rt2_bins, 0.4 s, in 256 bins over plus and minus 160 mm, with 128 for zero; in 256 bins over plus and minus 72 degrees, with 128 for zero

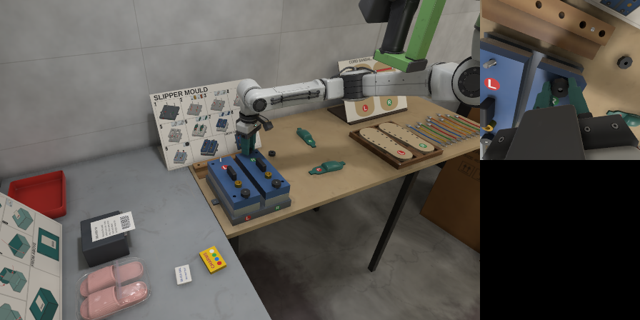R 806 360 85, 0 0 -100, 55 -83 0, 29. Base. Camera -56 762 717, 75 -32 -58, -39 -92 1

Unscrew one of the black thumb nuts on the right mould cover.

0 128 128 129 128 128 219 202 128 128 128
